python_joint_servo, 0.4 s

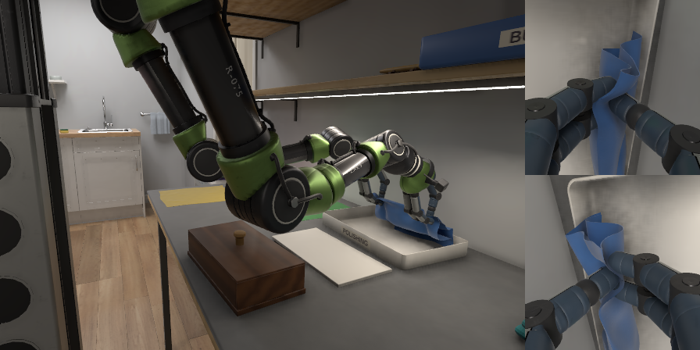R joints -16 20 84 -27 -42 -151, 729 -93 890, 44 -2 -90, -90 6 -44, 0, tips 0 -4 145, 12 6 147, -12 7 145. L joints -15 21 82 -17 -38 -162, 739 81 890, 44 -3 -90, 90 -6 44, 0, tips 0 5 146, 12 -5 147, -12 -6 147. Torso joints 617. Base. Camera 21 -610 1147, 43 88 -20, 90 -43 1
right.servo_j([-0.278, 0.343, 1.462, -0.476, -0.729, -2.628])
right.gripper.move(0.000)
right.move_thumb(0.000, -0.004, 0.145)
right.move_index(0.012, 0.006, 0.147)
right.move_middle(-0.012, 0.007, 0.145)
left.servo_j([-0.257, 0.366, 1.427, -0.289, -0.665, -2.834])
left.gripper.move(0.000)
left.move_thumb(0.000, 0.005, 0.146)
left.move_index(0.012, -0.005, 0.147)
left.move_middle(-0.012, -0.006, 0.147)
torso.move(0.617)
base.move(0.000, 0.000, 0.000)

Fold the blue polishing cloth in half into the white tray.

right.servo_j([-0.293, 0.279, 1.500, -0.496, -0.727, -2.599])
right.move_thumb(0.000, 0.018, 0.132)
right.move_index(0.012, -0.014, 0.137)
right.move_middle(-0.012, -0.008, 0.138)
left.servo_j([-0.265, 0.299, 1.470, -0.302, -0.659, -2.814])
left.move_thumb(0.000, -0.021, 0.130)
left.move_index(0.012, 0.015, 0.136)
left.move_middle(-0.012, 0.016, 0.136)
